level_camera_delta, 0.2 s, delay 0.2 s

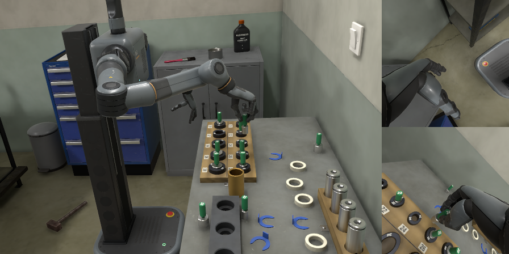R 156 533 1196, 3 100 -1, 100 -3 9, 8, tips 17 33 123, 25 58 124, 6 57 125, -13 42 57. L -108 767 1816, -61 78 14, -78 -62 1, 96, tips 17 13 122, 29 -106 123, 6 -107 125, -18 -107 121. Base. Camera 1543, -3 42 91, 100 8 0

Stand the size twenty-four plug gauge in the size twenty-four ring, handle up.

R493543548500492499492t503524491i499487495m500488494r500499501 L500500500 B500500500
